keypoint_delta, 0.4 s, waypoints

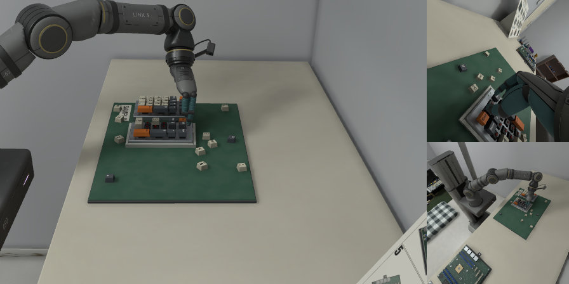R -40 548 1115, 0 100 1, 15 1 -99, 13, tips 13 22 104, 12 59 106, 6 36 63. Base. Camera 607, 1 48 88, 100 -3 0

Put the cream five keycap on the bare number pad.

R531509433492501489507500503t500500500i500498500m500500499 B500500500
